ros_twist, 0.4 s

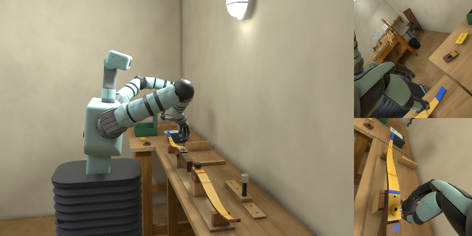R 412 53 178, 0 0 -100, 64 77 0, 26, tips 12 20 104, 18 58 105, 3 59 105. L 409 478 217, 1 0 -100, 100 -1 1, 58, tips 13 -4 105, 17 -74 105, 3 -75 106. Base. Camera 88 -1505 583, 18 97 -18, 98 -19 -1

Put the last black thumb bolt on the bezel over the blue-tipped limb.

right_twist: {linear: {x: 0.000, y: -0.004, z: 0.000}, angular: {x: 0.00, y: 0.00, z: 0.00}}
right_gripper: {position: 0.012}
right_thumb: {thumb_x: 0.000, thumb_y: 0.000, thumb_z: 0.000}
right_index: {index_x: 0.000, index_y: 0.000, index_z: 0.000}
right_middle: {middle_x: 0.000, middle_y: 0.000, middle_z: 0.000}
left_twist: {linear: {x: 0.000, y: -0.004, z: 0.002}, angular: {x: 0.00, y: 0.00, z: 0.00}}
left_gripper: {position: 0.058}
left_thumb: {thumb_x: 0.000, thumb_y: 0.000, thumb_z: 0.000}
left_index: {index_x: 0.000, index_y: 0.000, index_z: 0.000}
left_middle: {middle_x: 0.000, middle_y: 0.000, middle_z: 0.000}
cmd_vel: {linear: {x: 0.000, y: 0.000}, angular: {z: 0.000}}
